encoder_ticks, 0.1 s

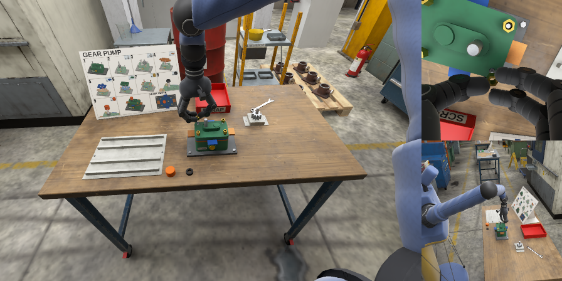R joints 123 25 -125 109 -62 21 75, 736 -97 114, 1 0 -100, -9 100 0, 1, tips 0 -14 158, 15 13 161, -15 7 158. Torso joints 650. Base. Head -12 45. Camera 138 -22 588, 69 -15 -71, -21 -98 0
3446,2327,627,3284,1346,2287,2902,1,0,-14,158,15,13,161,-15,7,158,650,0,0,2048,1909,2556

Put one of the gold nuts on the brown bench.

3479,2343,644,3315,1328,2311,2933,0,0,-11,157,15,5,158,-15,6,158,650,0,0,2048,1909,2556
